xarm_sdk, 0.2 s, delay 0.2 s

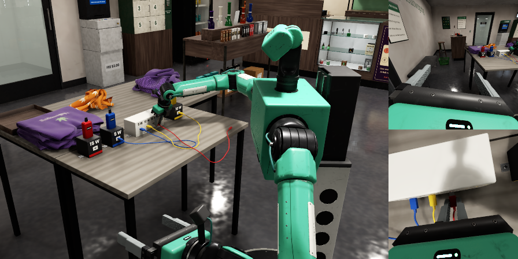R 588 -581 51, 31 -24 -92, -58 -81 1, 16. L 451 620 302, 78 -62 -7, -62 -76 -21, 110. Base. Camera 340 1203 772, 2 -92 -39, -100 -3 1
right.set_servo_cartesian([587.5, -581.2, 50.9, 179.2, -22.8, -35.4])
right.set_gripper_position(124)
left.set_servo_cartesian([450.6, 619.9, 301.9, -108.5, -77.2, -110.1])
left.set_gripper_position(850)
base.move(0.0, 0.0, 0.0)

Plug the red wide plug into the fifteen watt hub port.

right.set_servo_cartesian([598.1, -588.4, 51.1, 179.2, -23.0, -35.4])
right.set_gripper_position(0)
left.set_servo_cartesian([450.3, 620.3, 301.7, -108.3, -77.2, -110.3])
